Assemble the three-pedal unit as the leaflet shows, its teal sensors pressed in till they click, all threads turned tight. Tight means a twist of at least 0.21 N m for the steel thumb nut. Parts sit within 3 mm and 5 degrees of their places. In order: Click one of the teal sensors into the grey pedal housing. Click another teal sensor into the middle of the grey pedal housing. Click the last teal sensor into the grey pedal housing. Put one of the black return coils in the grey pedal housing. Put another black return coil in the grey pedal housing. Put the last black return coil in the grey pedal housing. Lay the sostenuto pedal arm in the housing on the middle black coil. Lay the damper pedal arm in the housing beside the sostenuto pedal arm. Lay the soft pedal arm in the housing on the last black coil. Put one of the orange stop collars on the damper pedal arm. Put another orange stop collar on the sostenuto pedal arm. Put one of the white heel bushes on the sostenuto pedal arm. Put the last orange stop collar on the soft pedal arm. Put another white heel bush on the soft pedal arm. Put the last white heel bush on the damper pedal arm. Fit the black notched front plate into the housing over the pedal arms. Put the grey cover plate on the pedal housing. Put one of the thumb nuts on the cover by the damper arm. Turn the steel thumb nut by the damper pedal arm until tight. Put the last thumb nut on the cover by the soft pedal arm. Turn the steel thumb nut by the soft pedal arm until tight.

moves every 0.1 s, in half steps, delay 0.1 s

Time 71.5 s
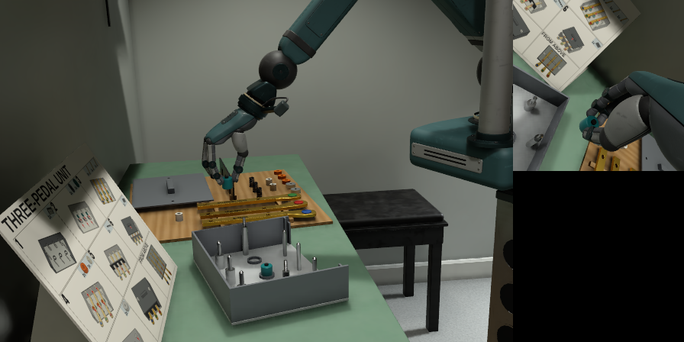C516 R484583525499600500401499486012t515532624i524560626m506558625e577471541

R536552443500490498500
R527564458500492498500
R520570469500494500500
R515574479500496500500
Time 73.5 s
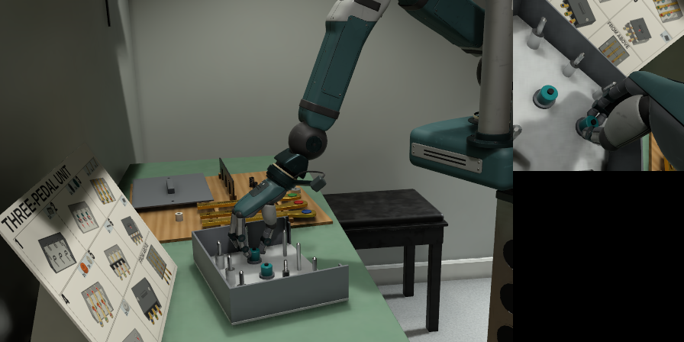C516 R494615510496600500403496474013t516531624i523560626m507558625e564486531

R500504500
R500510500
R500514500
R502518500
R502520500
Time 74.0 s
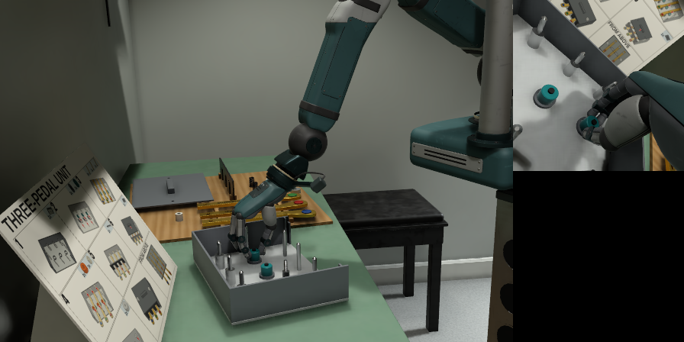C516 R494615509495600499403495474013t515531624i522560626m506558625e563487531

R502520500
Rt504530488i498483494m499487494
hold
hold
R500512500
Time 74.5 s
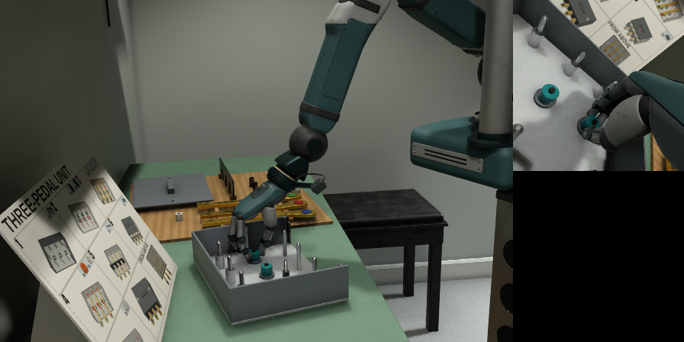C516 R494616509495600499403495474013t515531624i523560626m506558625e563487531

R500504500
R500498500
R500492500
R500492500
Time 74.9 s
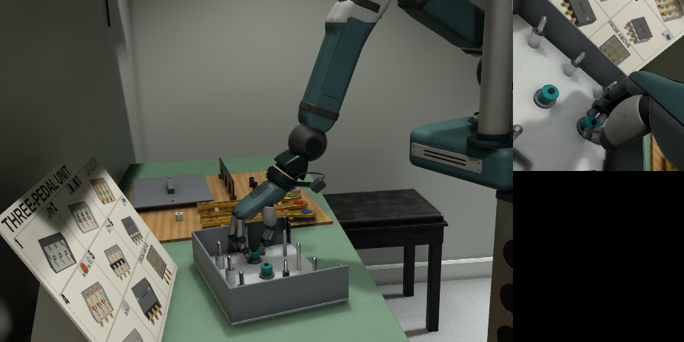C516 R494615509496600499403496474013t515532624i523560626m506558625e563486531

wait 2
Rt502515495i499491497m500493497
Rt500501500i500499500m500499500
Rt500498500i500502500m500502500
Rt500497500i499504500m500504500
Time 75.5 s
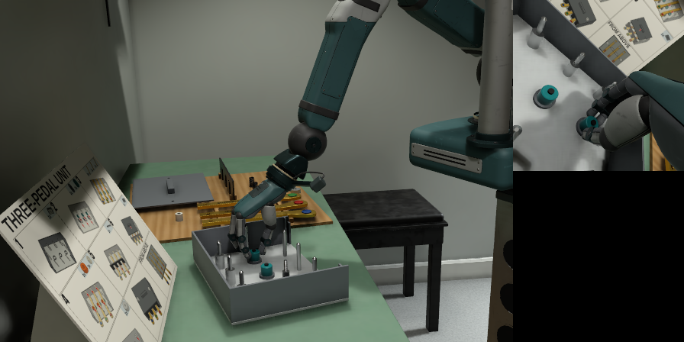C516 R494615509496600499403496474015t515530625i524561627m506559626e564486531

Rt500492499i500511499m500510499
R502500502i500509499m500510499
Rt500497500i501505499m500506500
hold
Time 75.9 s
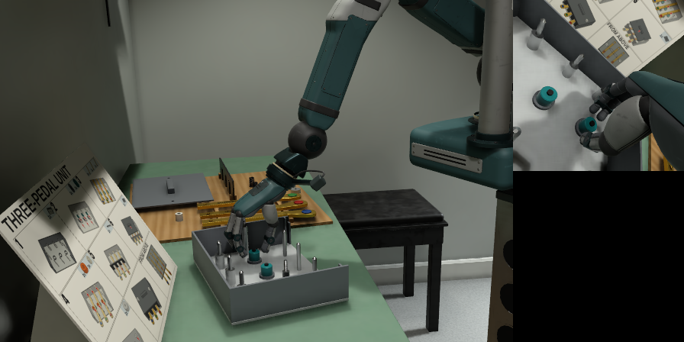C516 R494614510496600500403496474032t515523624i524570625m506570625e564485531

Ri500499500
Ri500499500
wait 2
R500470502
R500438506
R501410518500504500500
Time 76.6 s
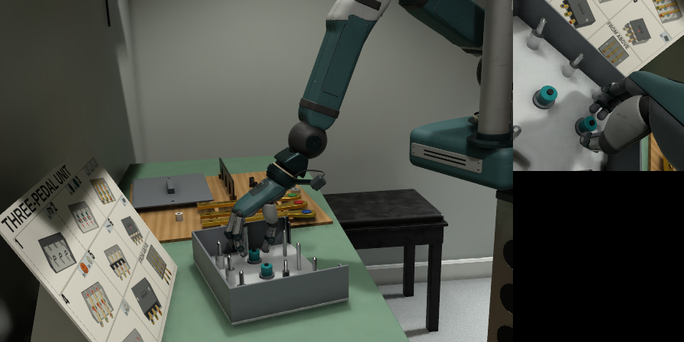C516 R494611510496600500403496474031t515524624i524569625m506569625e567482532

R502402530500506500500
R503406550500510500500
R504418568500514498500
R506438588500518498500t501507499i500497500m500497499
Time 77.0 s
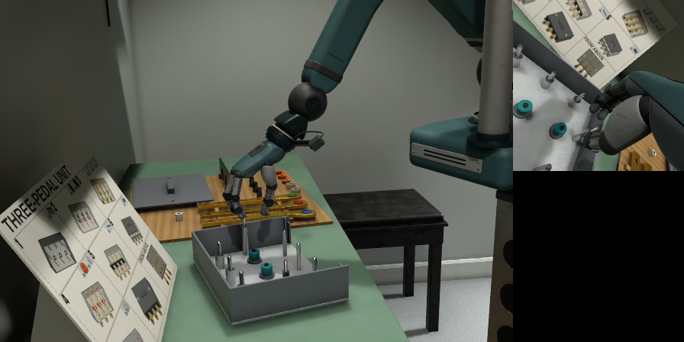C516 R495594515495600500402495478031t515524624i524569625m506569625e576472537

R505456600500520498500t500501500i501500500m500499500
R505474610500522498500t501509498i500496499m500495499
R505488614500524498500t500499500i500499500m500500501
R506502616500524498500i499500500m500501500
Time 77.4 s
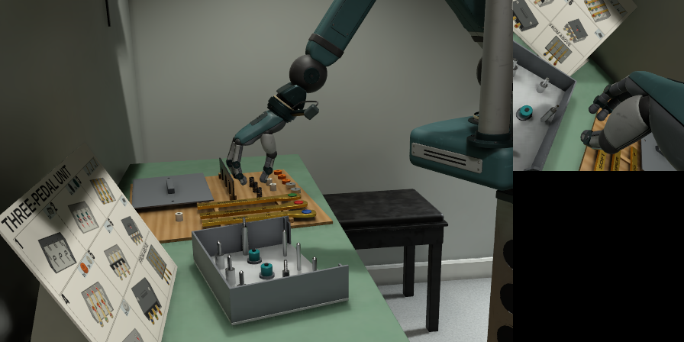C516 R496584534496600500400496492025t515528624i524568625m506567625e584466545

R504510616502524498500
R506516616502524498500t500498501i500501500
R506520616500524500500
R505524614500524500500
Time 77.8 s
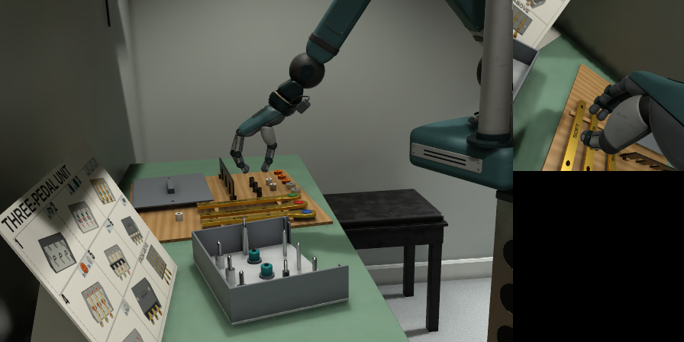C516 R497586559498600500401498511027t515526624i523568625m506568625e583467554

R506526616502522500500
R507526614502522498500
R507524614500522498500
R507524614500522498500
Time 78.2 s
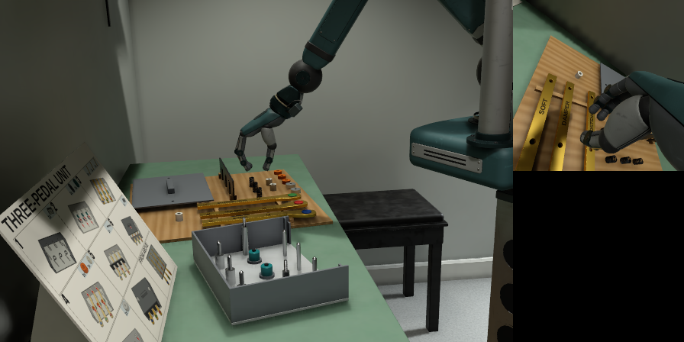C516 R498591581499600500404499527027t515526624i524568625m506568625e579470563

R508524616500522500500
R508524616500522500500
R507524614500520500500
R507524610500518500500
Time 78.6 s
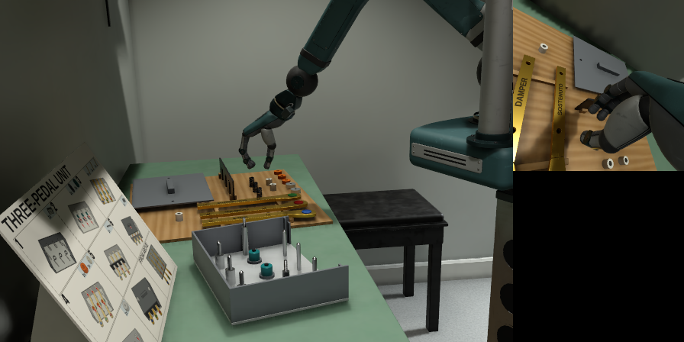C516 R498596604500600500409500542027t515526624i524568625m506568625e577476573

R509522604500518500500
R508518586500514500500
R506514564502510500500
R504508536
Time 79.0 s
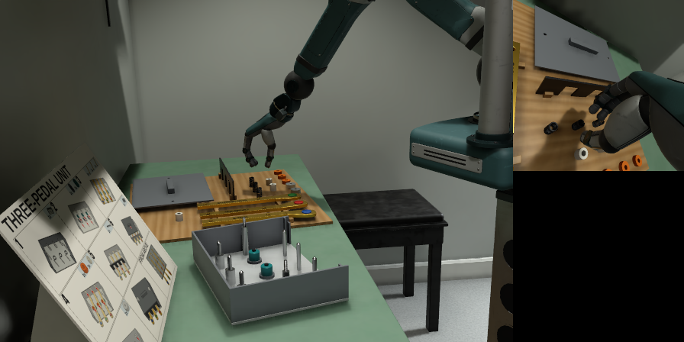C516 R499600622500600499415501552027t515526624i524568625m506568625e575481582

hold
hold
hold
R492516497
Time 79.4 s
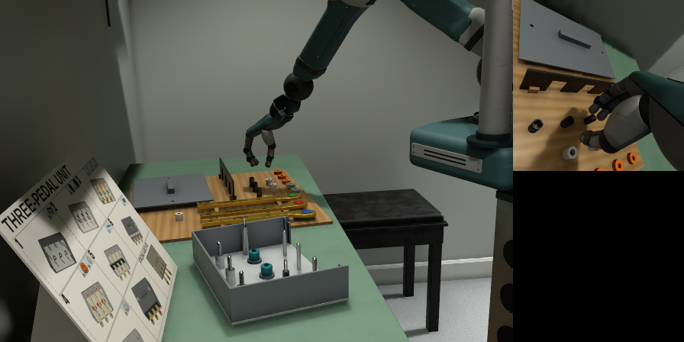C516 R500601625500600500415500553027t515526624i524568625m506568625e575482582

R481534491500498500500
R475548488500496500500
R477550489500496500500
R488548493
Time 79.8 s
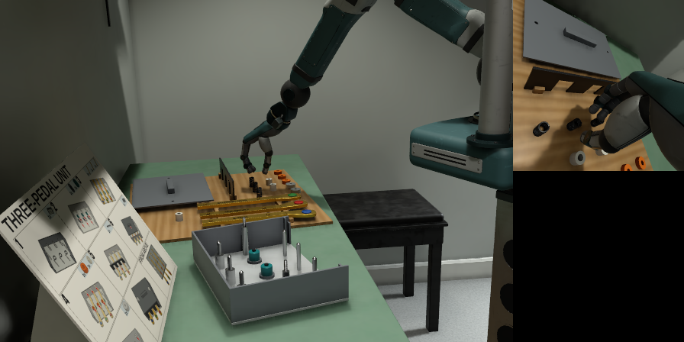C516 R496608624500600500414500552027t515526624i524568625m506568625e570488584

R494540496
R498524498
hold
hold
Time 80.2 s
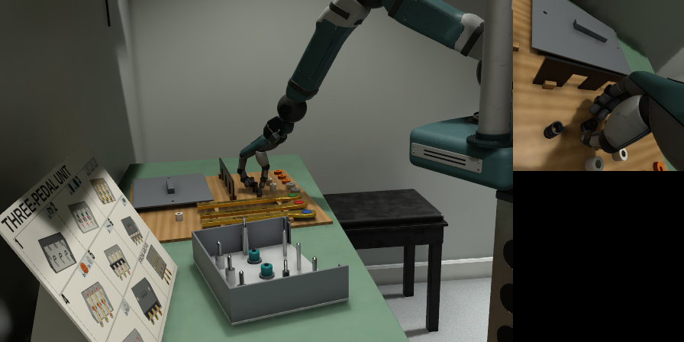C516 R495615623500600500414500551027t515526624i524568625m506568625e567492585

Rt500506500i500496500m500496500
hold
Ri500496500m500496500
Rt500505500i500496500m500496500
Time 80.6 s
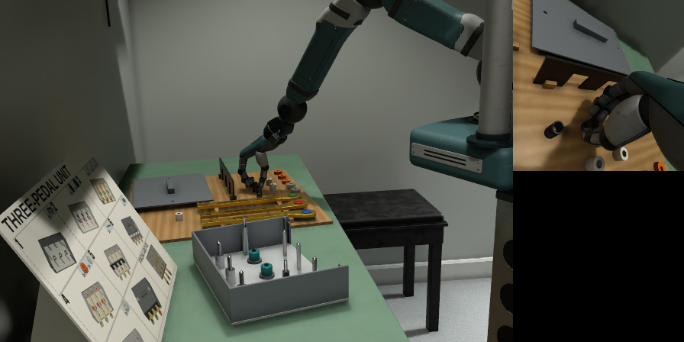C516 R495615623500600500414500551019t515531625i524564625m506565625e567492585

Rt500504500i500496500m500496500
Rt500504500i500496500m500496500
Rt500505500i500496500m500496500
Rt499500500i500496500m500496500
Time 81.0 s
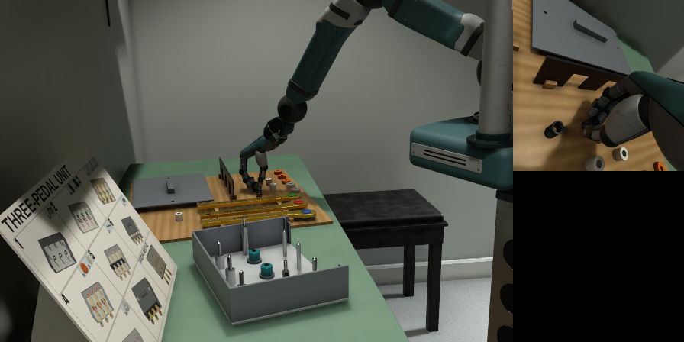C516 R495615623500600500414500551011t515535625i524560625m506560625e567492585

Ri499500500m500495500
Rt500504499i500499500m500500499
Rt501510497i500498499m500499499
Rt501512497i500496499
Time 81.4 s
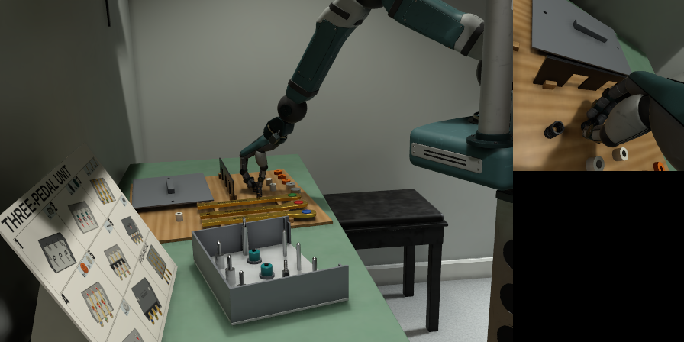C516 R495615623500600500414500551009t515534625i524559626m506558625e567492585

Rt501508498i499497499
Rt501508498i499496499m500497499
hold
hold
R500474500t501509497
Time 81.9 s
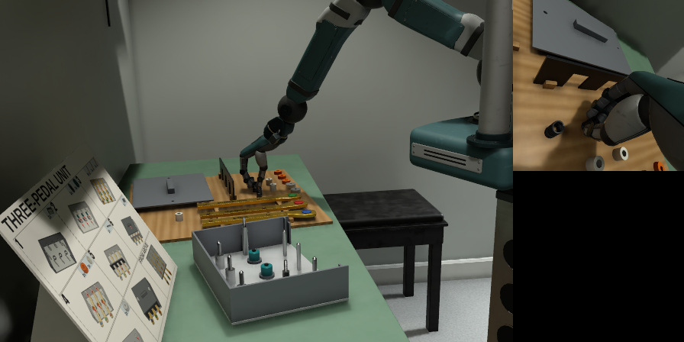C516 R495615623500600500414500551008t515536625i524559626m506559625e567492585

R501450490500498500500
R509448453500492500500i499496498m500496498
R516464415500486500500i499495498
R519476391500484500500
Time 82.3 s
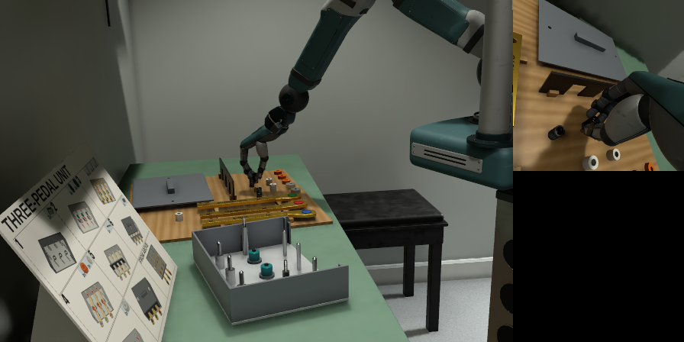C516 R496607617500600500412500548007t515537624i524559625m506559625e570486582

R520482384500482500500t501510497
R520484380500480500500
R520486380500478500500
R520486378498478498500m500495498
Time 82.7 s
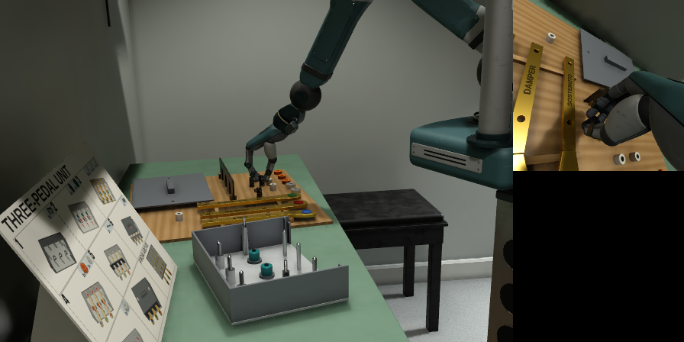C516 R501603594499600501407499536007t515537624i524559625m506559625e574477571

R520486378498478498500i499494498
R520484378498476500500
R520484376498476500500
R520484376498474498500
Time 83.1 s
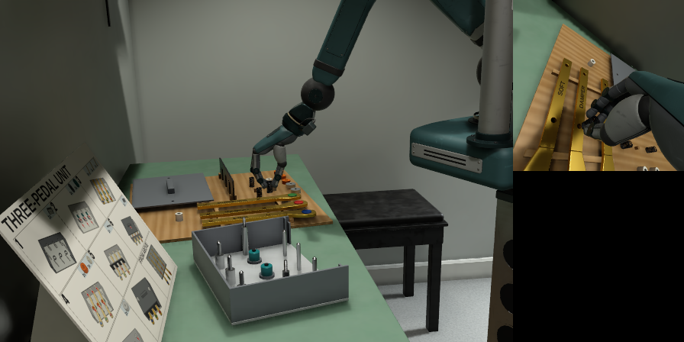C516 R505600571500600501402499521007t515537624i524559625m507559625e577472560

R520486376498474498500
R520486376500472500500
R520484376498472500500
R520484376498472500500
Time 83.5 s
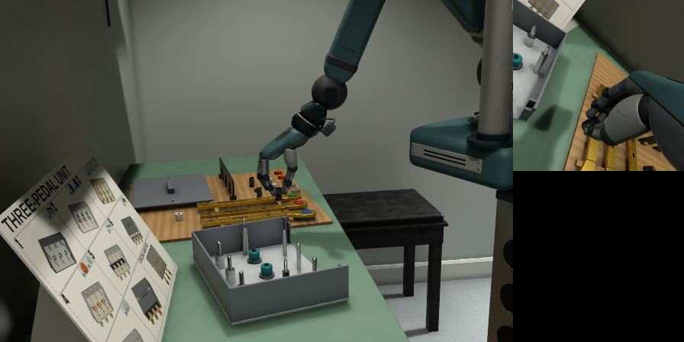C516 R510596544500600500400500499007t515537624i524558625m507559625e582467548

R520484374498472500500
R522484374498470500500
R522484374500470498500t502510497
R522484374498472498500
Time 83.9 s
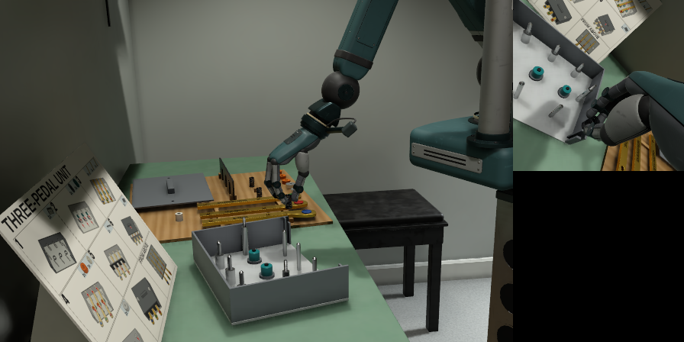C516 R514593524500600500402500482007t515537624i524558625m507559625e585465541

R522486374498472500500
R522486374498472500500
R522488376500472500500
R520500384498474500500
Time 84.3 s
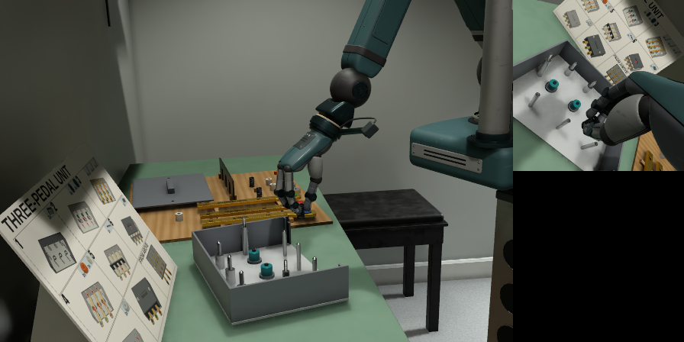C516 R518590500500600500407500463007t516537624i524558625m507558625e589464533

R521516398498478498500
R515536425498486498500
R509546453498492500500
R505536478
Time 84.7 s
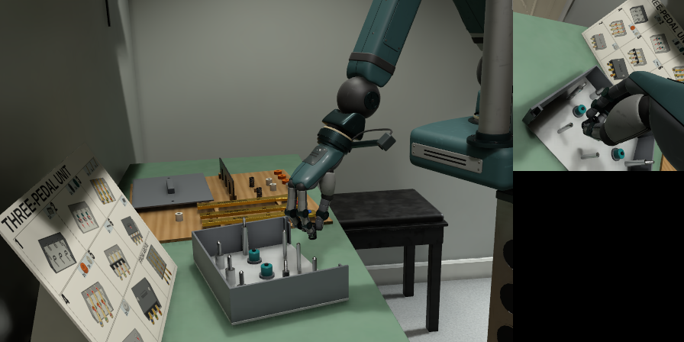C516 R521596482500600500413500450007t516537624i524558625m507558625e585469523

R503514490500498500500
hold
hold
hold
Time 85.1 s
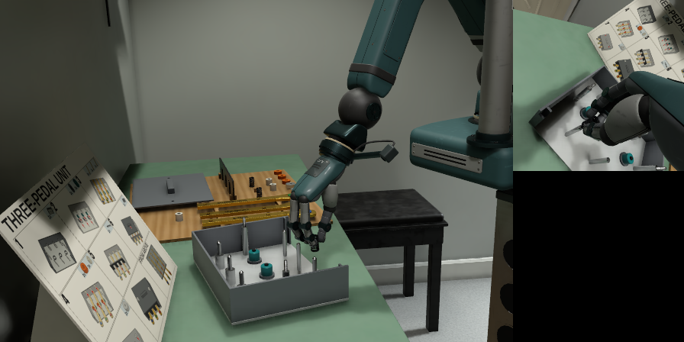C516 R522598481501600500414501450007t516537624i524558625m507558625e584470522

hold
R500506500502496500500
R500516498504494500500
R500530498
R500542500502498500500
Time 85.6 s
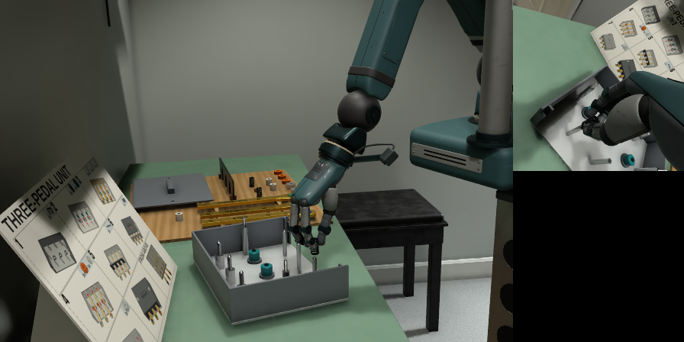C516 R522600481501600502415501448007t516537624i524558625m507558625e583471521

R500548500
R500550500
R500548500
R502542500
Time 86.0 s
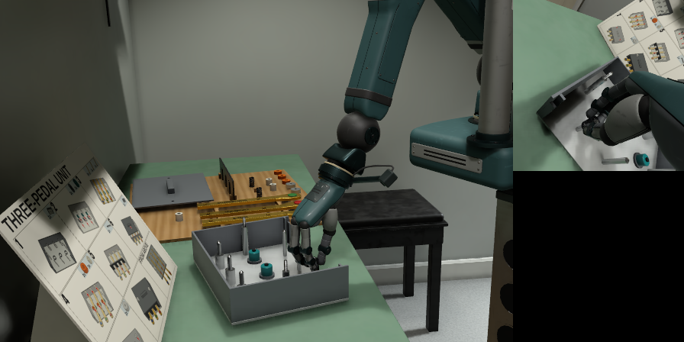C516 R522610481501600503415502447007t516537624i524558625m507558625e578477518

R502526500
hold
hold
hold
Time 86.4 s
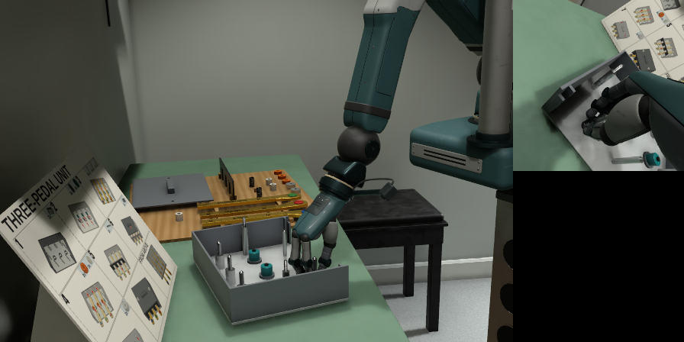C516 R522615480501600502415502447007t516537624i524558625m507558625e575481516

Rt500505499i499497499m500498499
Rt500499500i500499500m500499500
Rt500498500i500502500m500502500
Rt500496500i500504500m500505500
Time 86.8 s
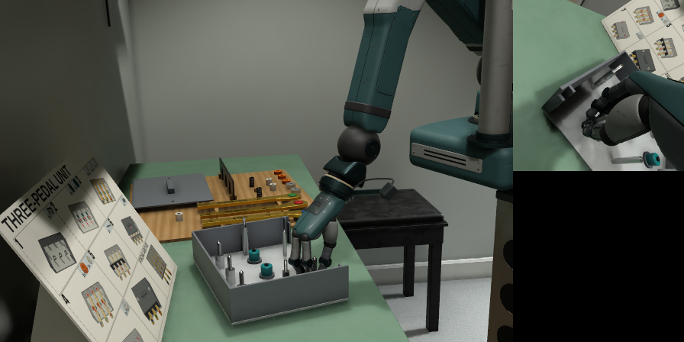C516 R522615480501600502415502447010t516534625i525559625m507559625e575481516

Rt500493500i500508500m500508500
hold
Rt499496499i500503500m500503500
Ri499500500
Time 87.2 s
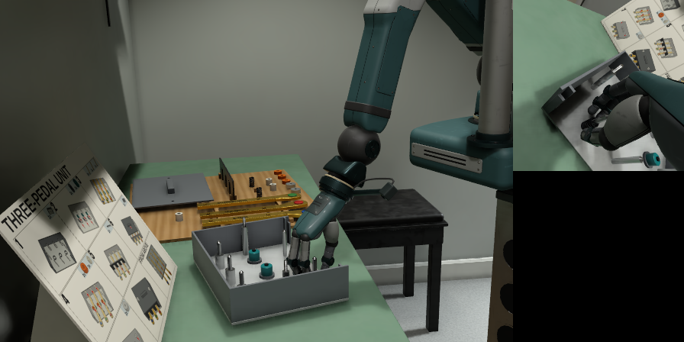C516 R522615480501600502415502447023t516528624i525566625m507566625e575481516

Rt499500500
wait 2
R500470504
R499436508500502500500
R497408520500504500500
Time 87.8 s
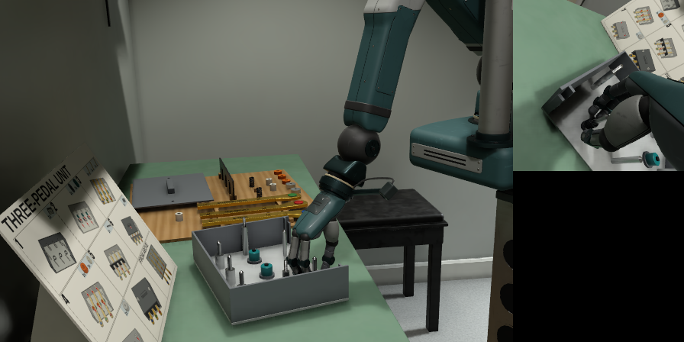C516 R522613481501600503415502447023t515528625i524565625m507566625e576479517

R494402536500508500500
R492408559500514500500
R489420577500518500500t500498500i500502500m500502500
R486440595500522500500
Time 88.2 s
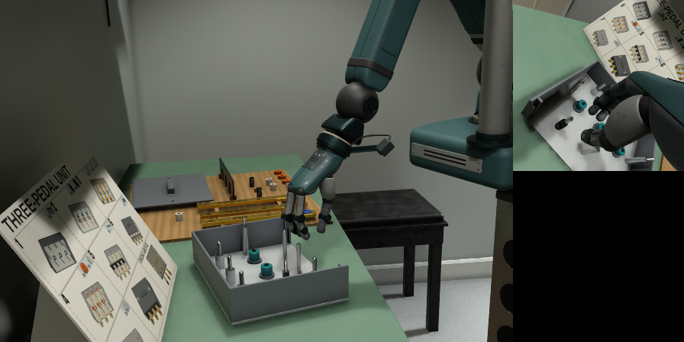C516 R521594488500600502412501452023t515528625i524565625m507566625e587467526

R483458605500524500500
R481474613500526500500
R482486617500528500500
R482498621500530498500
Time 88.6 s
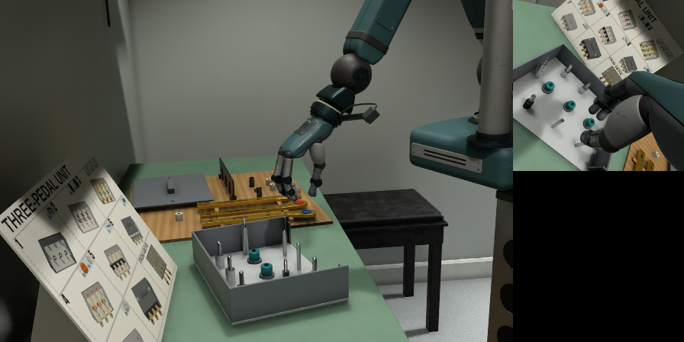C516 R518584507500600501406501467026t515526625i524567625m507568625e594461536

R482508621500530500500
R482514621502528500500
R482518621502528500500
R482520621500528500500
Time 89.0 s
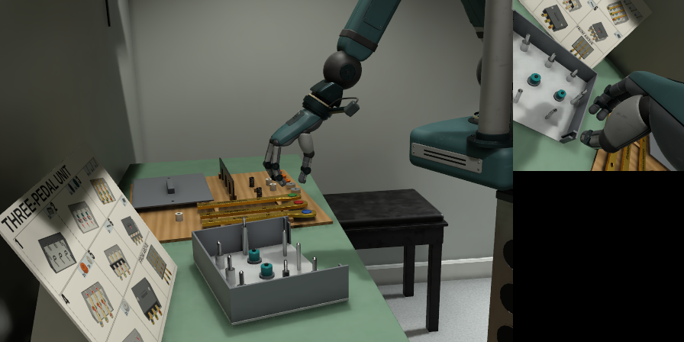C516 R515585530501600501401501487026t515526625i524567625m507568625e593461544

R482524621500530500500
R482524621500528502500
R482524621500528502500
R484524621502526502500
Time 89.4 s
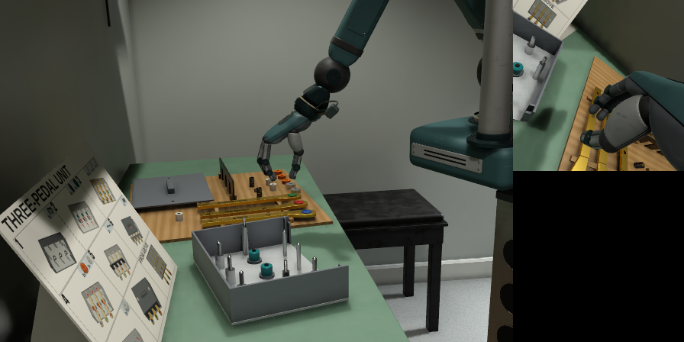C516 R511589553501600500400501507027t515526625i524567625m507568625e588463551

R484524621502526500500
R486524621500526500500
R484524621500524500500
R484524619502524502500
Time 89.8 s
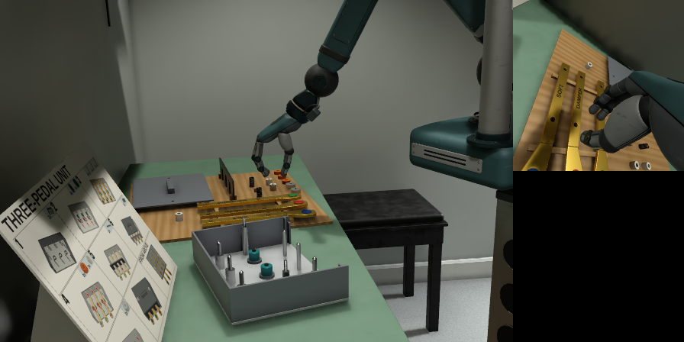C516 R507594576501600499403501525027t515526625i524567625m507568625e583467560

R486524619502522502500
R486524617502522502500
R487522611502520502500
R490518591500516500500
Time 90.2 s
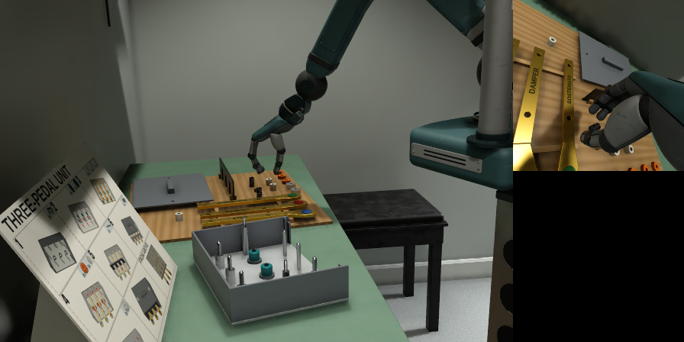C516 R504598599500600500409500540027t515526625i524567625m507568625e578473570

R492514569500510500500
R497508538502506502500
R501504516502502502500
hold
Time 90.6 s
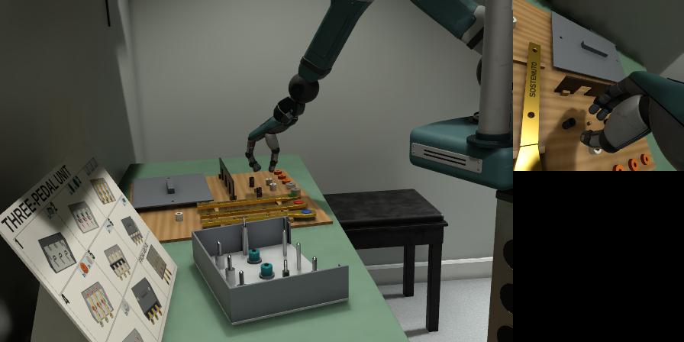C516 R501601613500600500412500548027t515526625i524567625m507568625e576478577

hold
R492516497500498500500
R483534491500496500500
R479548487500496500500
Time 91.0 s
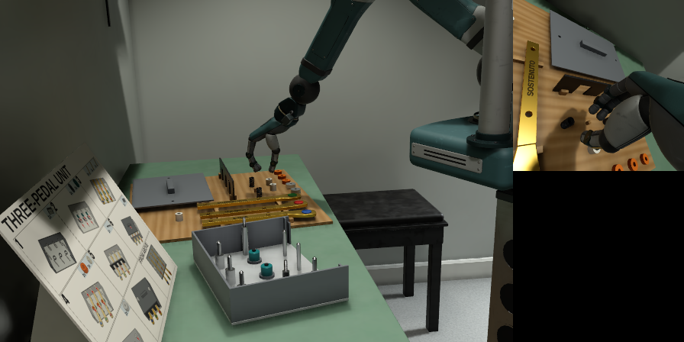C516 R501603612500600500412500547027t515526625i524567625m507568625e573481578

R479550489500496500500
R488548493
R494538496
R500524498
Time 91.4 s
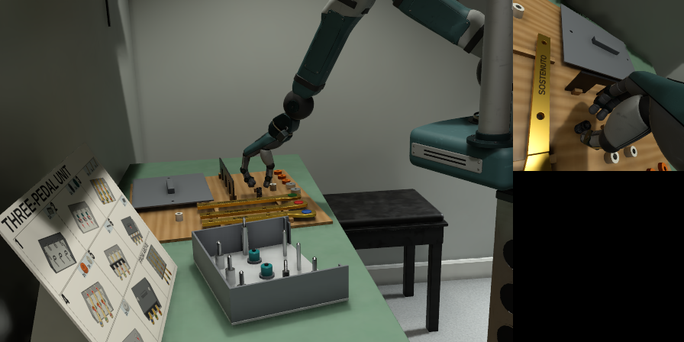C516 R497613611500600500411500545027t515526625i524567625m507568625e568487579

hold
hold
Rt500506500i500495500m500495500
hold
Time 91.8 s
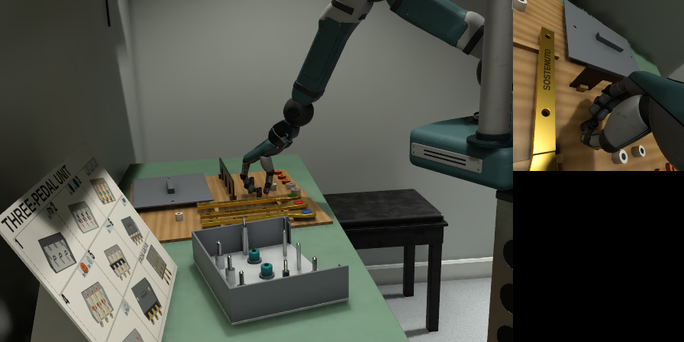C516 R497615610500600500411500545026t515526625i524567625m507568625e567488579

Rt500506500i500495500m500495500
Rt500505500i500495500m500495500
Rt500505500i500495500m500495500
Rt500505500i500495500m500495500
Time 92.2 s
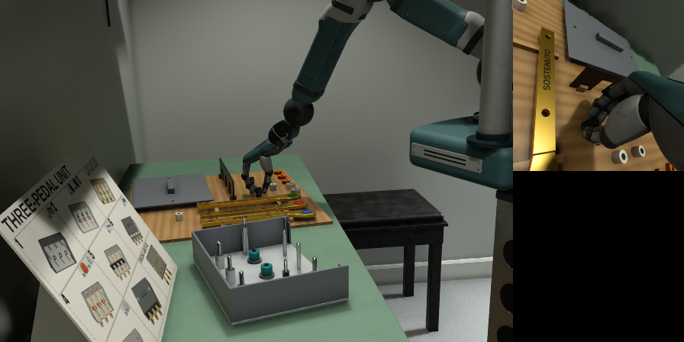C516 R497615610500600500411500545014t515533625i524562625m507562625e567488579

Rt500500499m500495500
Rt500500499i500500499m500495500
Rt500506498i500498499m500499499
Rt501511498i499497499m499499499
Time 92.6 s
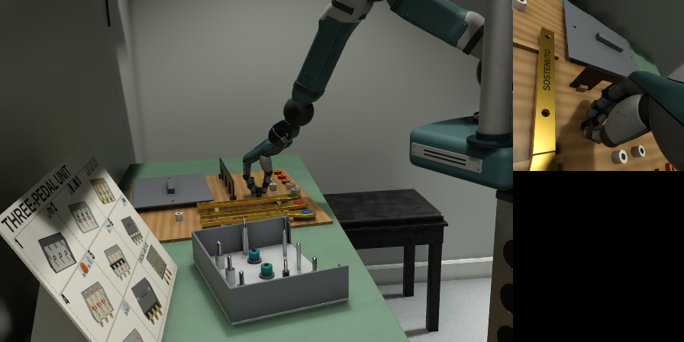C516 R497615610500600500411500545010t515533625i524558625m507556626e567488579

Rt501512497i499496499
Rt501509498i499495499m499497499
Rm500496498
hold
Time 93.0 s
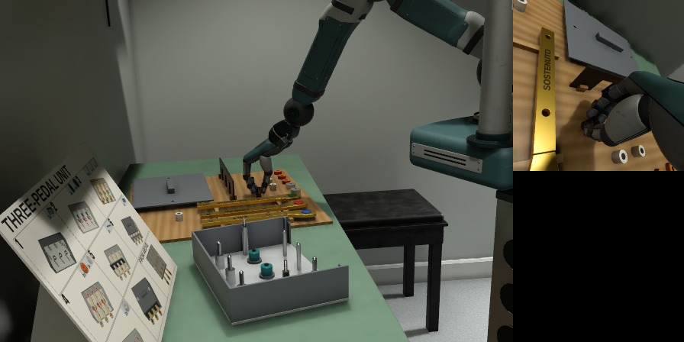C516 R498615610500600500411500545007t515536625i524559626m506558625e567488579

Rt501509497
R500496500i499495498
R500474500
R501454492500498500500
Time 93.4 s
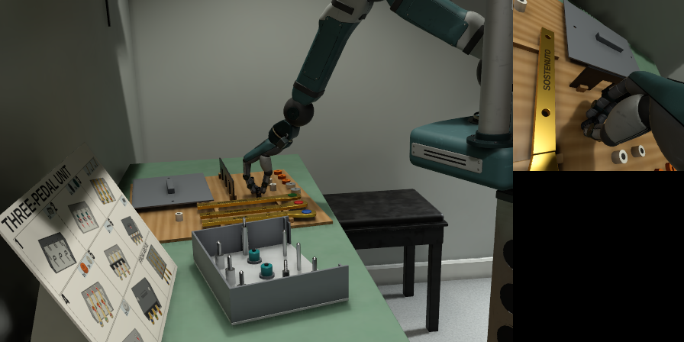C516 R497615610500600500411500545007t515536624i524559626m506557625e567488579

R505450458500492500500t501508498m500498499
R511462419500486500500
R513474395500482500500
R515482387500480500500
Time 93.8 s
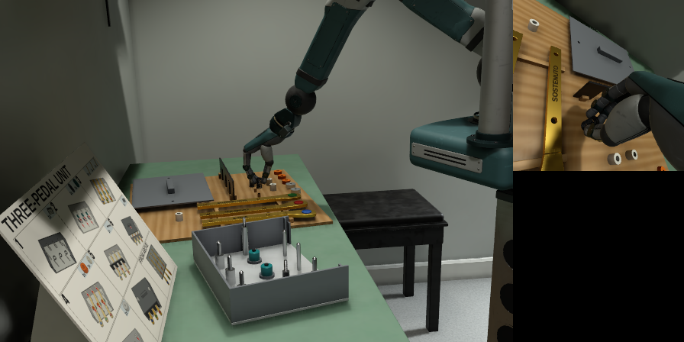C516 R498606603500600500409500541007t514536624i524558625m506558625e572480574

R512484385500478500500t502510497i499494498m500496498
R512484383498478498500t503511497i498493498m500495498
R512484381498478498500
R514484381498476500500
